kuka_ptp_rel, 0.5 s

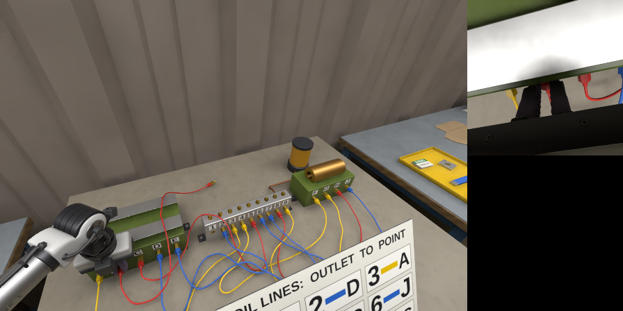R joints -88 88 94 128 -83 -84 -41, 606 149 56, 10 0 -100, 0 -100 0, 13. Torso joints 674. Base. Camera 249 -32 629, 74 -30 -61, -37 -93 0

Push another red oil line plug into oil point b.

PTP_REL {A1 -1.78, A2 -0.04, A3 -0.04, A4 2.02, A5 0.15, A6 -0.13, A7 -0.23}
GRIP(0.0)
SET_base({forward 0.4, left 0.0, turn_left -0.03})
